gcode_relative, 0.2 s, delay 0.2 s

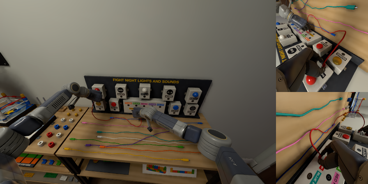R 702 41 56, 82 -15 -56, 0 96 -26, 0, tips 14 36 124, 16 57 125, 7 45 63, -10 43 56, -22 41 51. L 705 367 186, 79 27 -54, -2 91 42, 0, tips 10 -36 124, 18 -56 125, 7 -45 63, -10 -43 56, -22 -42 51. Base. Camera 119 9 629, 84 7 -54, 8 -100 0

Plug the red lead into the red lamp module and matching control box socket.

T1 G91 G1 X-3.2 Y0.4 Z-0.5 A0.0 B0.0 C0.0 S0.0
T1 M100 (thumb) -0.7 -11.9 5.5
T1 M100 (index) -1.6 10.4 5.5
T2 G91 G1 X-3.8 Y-0.3 Z-0.3 A-0.1 B0.3 C0.1 S0.2
T2 M100 (thumb) -3.4 11.1 4.6
T2 M100 (index) -1.8 -9.9 5.5
